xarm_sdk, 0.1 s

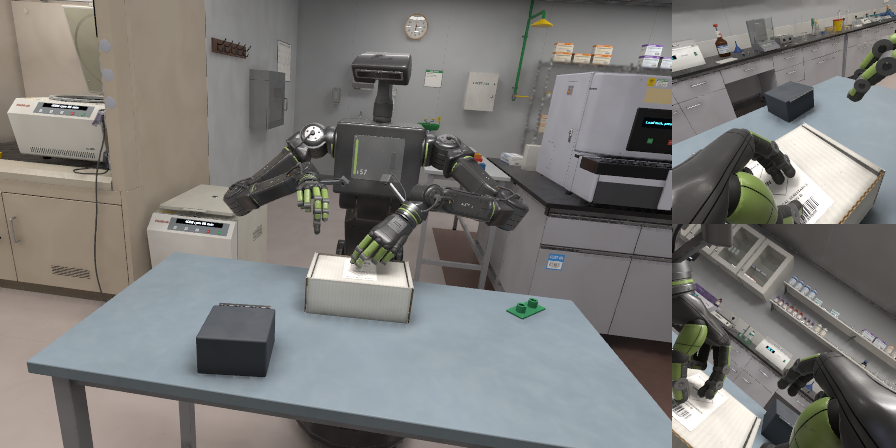R 506 -118 1020, 66 18 -73, 70 20 69, 60, tips 15 9 124, 24 84 126, 6 84 125, -10 40 66, -21 39 60. L 546 -7 952, -4 -51 -86, -95 29 -13, 24, tips 15 -27 124, 24 -66 125, 6 -67 125, -10 -41 66, -21 -39 60. Base. Camera 1467 27 1342, -94 -10 -31, -13 99 7
right.set_servo_cartesian([505.5, -117.6, 1020.1, 136.5, 0.3, 105.8])
right.set_gripper_position(531)
right.move_thumb(14.8, 9.4, 124.3)
right.move_index(23.7, 84.4, 125.5)
right.move_middle(6.1, 84.4, 125.0)
right.move_ring(-9.9, 40.5, 65.7)
right.move_little(-21.3, 39.1, 59.7)
left.set_servo_cartesian([545.6, -7.1, 952.5, -171.2, -29.4, -111.6])
left.set_gripper_position(214)
left.move_thumb(15.5, -27.2, 124.5)
left.move_index(23.9, -65.9, 125.3)
left.move_middle(6.5, -66.9, 125.4)
left.move_ring(-9.6, -40.5, 66.2)
left.move_little(-21.3, -39.4, 60.0)
base.move(0.0, 0.0, 0.0)

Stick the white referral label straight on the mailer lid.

right.set_servo_cartesian([509.4, -145.1, 1034.0, 142.2, 0.1, 110.4])
right.set_gripper_position(532)
right.move_thumb(14.8, 9.3, 124.3)
right.move_index(23.7, 84.6, 125.5)
right.move_middle(6.0, 84.5, 125.0)
right.move_ring(-9.9, 40.1, 65.4)
right.move_little(-20.6, 39.2, 59.1)
left.set_servo_cartesian([544.3, -6.9, 945.5, -171.8, -29.4, -111.3])
left.set_gripper_position(217)
left.move_thumb(14.3, -27.3, 124.6)
left.move_index(24.0, -66.1, 125.3)
left.move_middle(6.4, -67.6, 125.3)
left.move_ring(-9.6, -40.5, 66.3)
left.move_little(-21.1, -39.4, 60.1)
